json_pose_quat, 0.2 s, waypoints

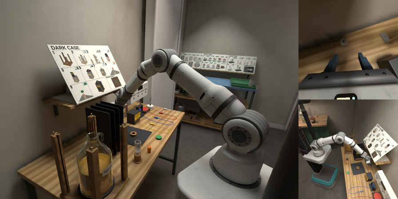R 839 94 115, 59 14 -80, 19 -98 -3, 58. Base. Camera -82 525 586, 73 -60 -34, -62 -78 4
{"arm": {"position": [0.839, 0.094, 0.115], "rotation": [0.043, -0.944, -0.086, -0.314], "gripper": 0.058}, "base": [0.000, 0.000, 0.000]}

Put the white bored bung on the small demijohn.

{"arm": {"position": [0.877, 0.110, 0.086], "rotation": [0.045, -0.941, -0.097, -0.321]}}
